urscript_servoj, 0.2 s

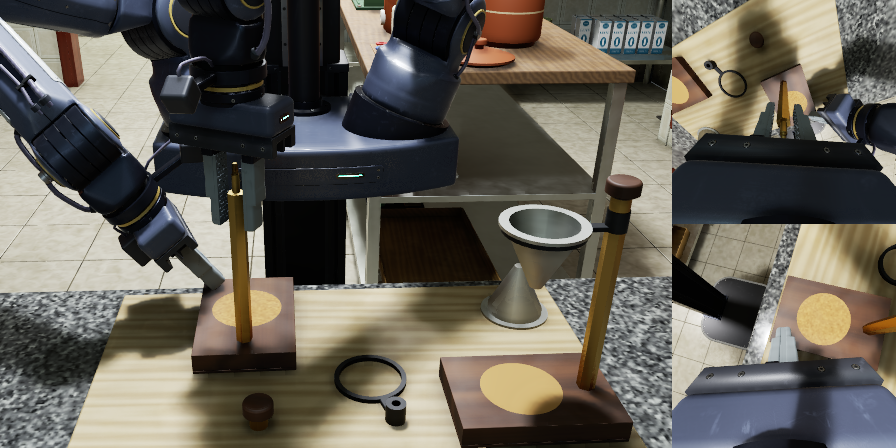R joints 45 58 47 108 -39 47 -86, 391 -128 831, -19 55 -82, 94 33 0, 0. L joints -35 57 -1 68 -16 68 14, 505 -85 967, 0 0 -100, -47 -88 0, 26. Torso joints 529. Base. Camera 1166 -36 1271, -90 7 -43, 7 100 1
servoj([0.7890, 1.0158, 0.8221, 1.8924, -0.6780, 0.8206, -1.4937]) # right
rq_move(255) # right
servoj([-0.6164, 0.9939, -0.0242, 1.1825, -0.2865, 1.1842, 0.2470]) # left
rq_move(194) # left
set_torso([0.529])
set_base([0.000, 0.000, 0.0000])

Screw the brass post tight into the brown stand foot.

servoj([0.7838, 1.0221, 0.8098, 1.8929, -0.6899, 0.8102, -1.4887]) # right
rq_move(254) # right
servoj([-0.6778, 0.9962, -0.1382, 1.1838, -0.1853, 1.1725, 0.6979]) # left
set_base([0.000, 0.000, -0.0001])
